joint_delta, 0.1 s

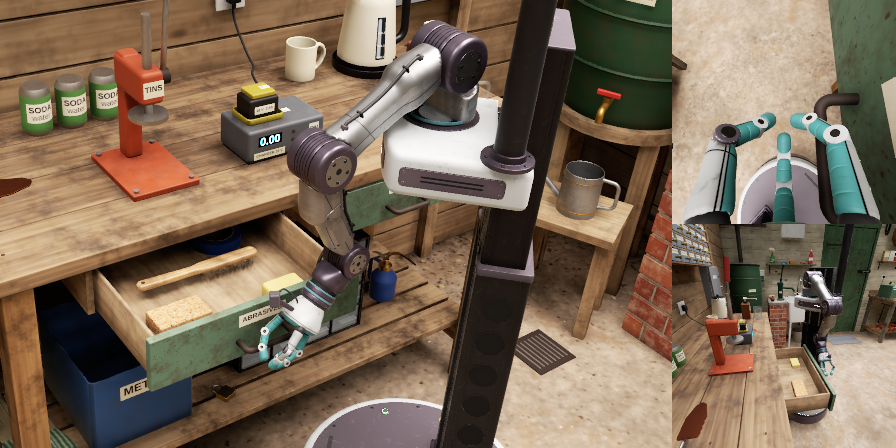R joints -49 108 100 -71 126, 289 265 745, 45 51 -73, 32 -86 -40, 18, tips 0 -16 123, 13 7 123, -14 8 123. Torso joints 796. Camera 75 1545 1865, 8 -84 -54, -99 -15 8

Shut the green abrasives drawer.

R553518489475426501t500500500i502501501m500500500
